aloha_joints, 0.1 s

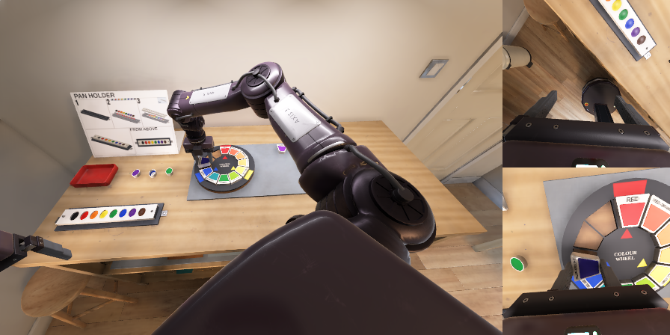R joints 98 25 -124 58 -66 22 -13, 618 -252 70, 0 0 -100, -65 -76 0, 49. L joints 136 45 -131 112 -73 26 150, 455 236 227, 0 0 -100, 0 -100 0, 110. Torso joints 770. Base. Head -44 50. Camera 112 -53 626, 46 -45 -77, -69 -72 0
[2.371, 0.785, -2.290, 1.956, -1.272, 0.455, 2.611, 1.00, 1.711, 0.428, -2.169, 1.020, -1.161, 0.381, -0.233, 0.45, 0.770, 0.000, 0.000, 0.000, -0.767, 0.874]

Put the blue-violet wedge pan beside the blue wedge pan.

[2.371, 0.784, -2.290, 1.955, -1.272, 0.455, 2.611, 1.00, 1.704, 0.424, -2.173, 1.012, -1.155, 0.383, -0.242, 0.33, 0.770, 0.000, 0.000, 0.000, -0.765, 0.874]
